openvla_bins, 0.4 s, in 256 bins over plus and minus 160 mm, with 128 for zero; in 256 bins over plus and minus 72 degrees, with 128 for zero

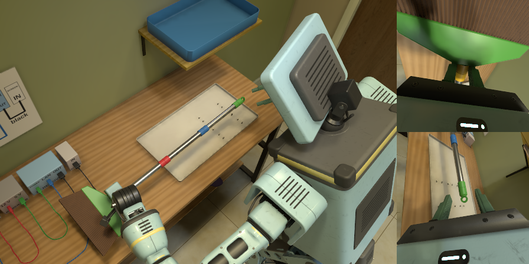R 251 -150 1462, -92 31 25, -39 -83 -39, 55. L -288 239 1201, -37 19 91, -59 -80 -7, 26. Base. Camera 1285, 6 -58 -81

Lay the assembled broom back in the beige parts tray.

134 124 129 128 128 128 127 171 87 174 122 134 124 0 128 128 128
